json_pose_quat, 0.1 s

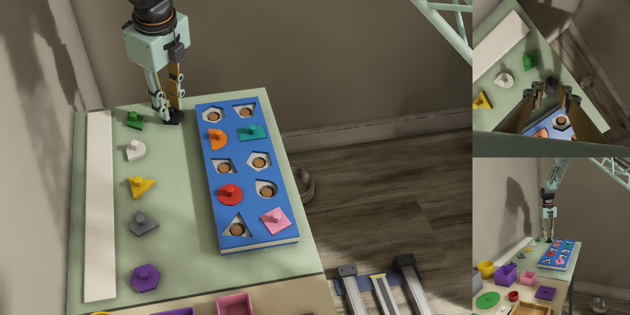R 653 -695 822, 0 0 -100, -72 -69 0, 34. Camera 639 133 1644, -11 -61 -79, -98 19 0
{"arm": {"position": [0.653, -0.695, 0.822], "rotation": [0.000, -0.919, 0.393, 0.000], "gripper": 0.034}}

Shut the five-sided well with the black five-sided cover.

{"arm": {"gripper": 0.013}}
